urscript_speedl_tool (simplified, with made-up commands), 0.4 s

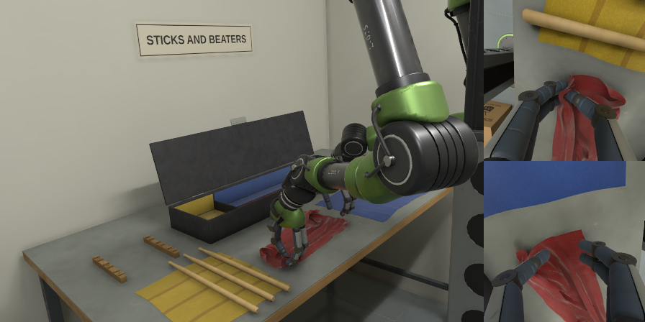R 262 447 1131, 1 100 2, 58 1 -82, 44, tips 0 -31 146, 12 30 147, -12 30 147. L 82 467 871, 0 100 0, -77 0 64, 0, tips 0 7 146, 12 -3 147, -12 -4 147. Base. Camera 1295, -2 24 97, 100 8 0

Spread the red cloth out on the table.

right: speedl(in_tool([-0.011, 0.007, 0.042, -0.02, -0.02, -0.29]), a=5)
right: rq_move(166)
right: set_thumb([0.000, 0.000, 0.000])
right: set_index([0.000, 0.000, 0.000])
right: set_middle([0.000, 0.000, 0.000])
left: speedl(in_tool([0.000, 0.000, 0.000, 0.00, 0.00, 0.00]), a=5)
left: rq_move(255)
left: set_thumb([0.000, 0.000, 0.000])
left: set_index([0.000, 0.000, 0.000])
left: set_middle([0.000, 0.000, 0.000])
set_base([0.000, 0.000, 0.000])
